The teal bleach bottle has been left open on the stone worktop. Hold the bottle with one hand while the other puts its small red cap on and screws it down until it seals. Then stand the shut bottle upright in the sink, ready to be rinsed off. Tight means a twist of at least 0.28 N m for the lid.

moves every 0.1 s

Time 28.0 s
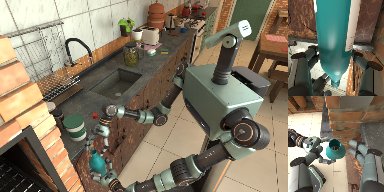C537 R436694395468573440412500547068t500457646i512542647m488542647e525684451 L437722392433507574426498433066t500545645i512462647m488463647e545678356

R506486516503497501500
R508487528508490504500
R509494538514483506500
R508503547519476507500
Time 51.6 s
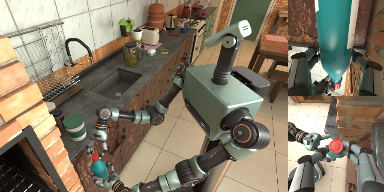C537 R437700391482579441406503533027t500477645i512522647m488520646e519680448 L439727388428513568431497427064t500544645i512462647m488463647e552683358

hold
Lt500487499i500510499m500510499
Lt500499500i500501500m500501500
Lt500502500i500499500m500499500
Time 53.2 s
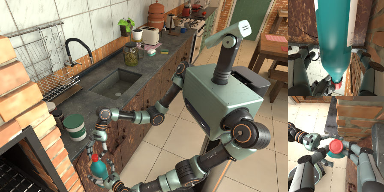C537 R437700391482579442406503533027t500477645i512522647m488520646e520680448 L439727388428513568431497427112t500565646i512436647m488437647e552683358

L511497492
R502494507 L519495485
R504490518 L527493478
R506483532 L532493473
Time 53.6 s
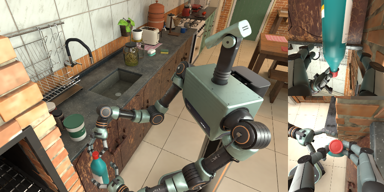C537 R437699394482579442406503533027t500477645i512522647m488520646e519681450 L445726382427513568432497427111t500565646i512436647m488437647e560688357

R510474544 L534493471
R513466552 L532493473
R515461553501499500500 L529493476
R517457551 L523495481
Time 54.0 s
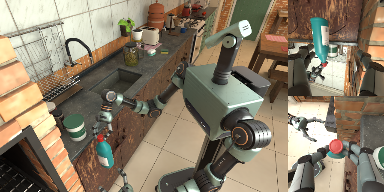C537 R443685415482579442406502533027t500477645i512522647m488520646e518683467 L459724370428513568431497427111t500565646i512436647m488437647e574693352

R517454547501499500500 L518496485
R518450546 L512497489
R517450543
R515448544501499500500 L503498499
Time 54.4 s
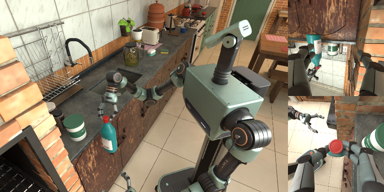C537 R450667433482580443405501532027t500477645i512522647m488520646e513676489 L462723366428513568431497427111t500565646i512436647m488437647e578694349

R513448544
R508448547501499500500
R502451549 L501499500
R494457552501500500500
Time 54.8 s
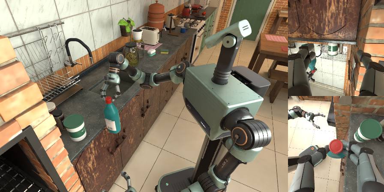C537 R452649450482581444405501531027t500477645i512522647m488520646e509659512 L462723367428513568431497427111t500565646i512436647m488437647e579694349

R487464554501501500500 L501499499
R481470557501502500500
R479477558501503500500
R478483558501505500500
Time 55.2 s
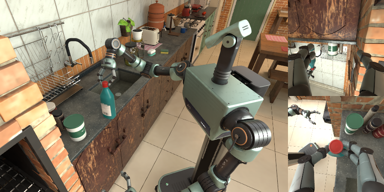C537 R444637476481582446406501534027t500477645i512522647m488520646e511644525 L462723367428513568431497427111t500565646i512436647m488437647e578694349

R479487560500506501500
R482490562500506501500
R486493564501507501500
R490495563501508500500
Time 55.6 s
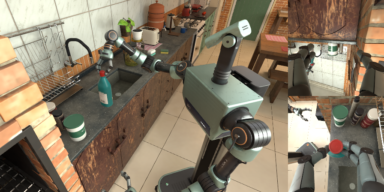C537 R436635502476581447409500542027t500477645i512522647m488520646e513636531 L462723367428513568431497427111t500565646i512436647m488437647e578694349

R494497563501509500500t500521492m500484494
R498498565501510500500
R501500564501510500500
R503502566501511501500
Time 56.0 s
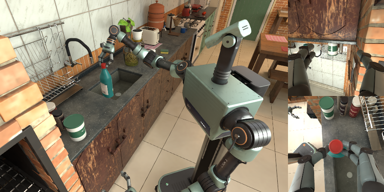C537 R434635526470582451415501553027t500477645i512522647m488520646e517629535 L462723367428513568431497427111t500565646i512436647m488437647e579694349

R504506564501511501500
R504511563501512500500
R502518559500511500500
R500532549501510500500
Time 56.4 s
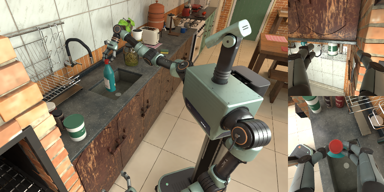C537 R435642555461581456425501567027t500477645i512522647m488520646e517624536 L462723367428513568431497427111t500565646i512436647m488437647e578694349

R498546533501508500500
R498557521501506500500
R499559510501503500500
R501555503501502500500
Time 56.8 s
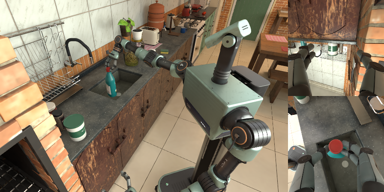C537 R433666564459582459430501571027t500477645i512522647m488520646e517628536 L462723367428513568431497427111t500565646i512436647m488437647e578694349

R502546500
R502536499
R502526499
R503518498
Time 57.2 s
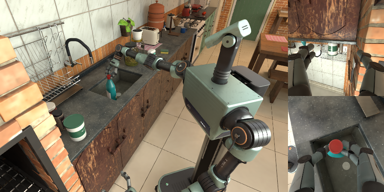C537 R433682564459582460431501572027t500477645i512522647m488520646e517633535 L462723367428513568431497427111t500565646i512436647m488437647e578694349

R503512498
R503507498
R503503498
R503501498
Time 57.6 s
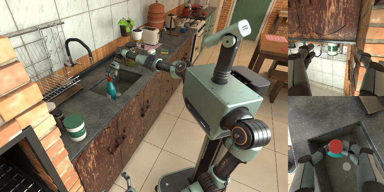C537 R433686564459582460431500572027t500477645i512522647m488520646e516635534 L462723367428513568431497427111t500565646i512436647m488437647e578694349

R503500498
hold
hold
R503498499
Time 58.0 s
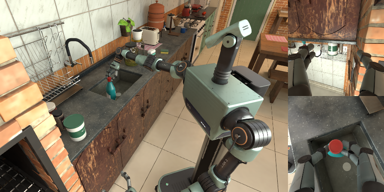C537 R433686564458582460431500572027t500477645i512522647m488520646e516635533 L462723366428513568431497427111t500565646i512436647m488437647e578694349

hold
hold
hold
hold
